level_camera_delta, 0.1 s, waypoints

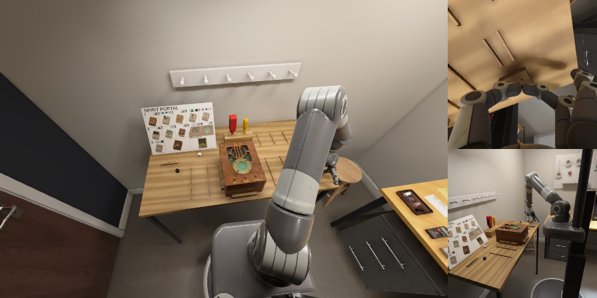R 519 778 466, -2 99 -13, 93 -3 -37, 1, tips 0 -14 158, 30 101 173, 0 10 160, -30 107 171. Base. Head -5 50. Camera 822, 0 77 64, 100 0 0

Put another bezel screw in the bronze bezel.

R499486500500499499499t500504498i500498501m500494497r500502498 B499500500 E500500
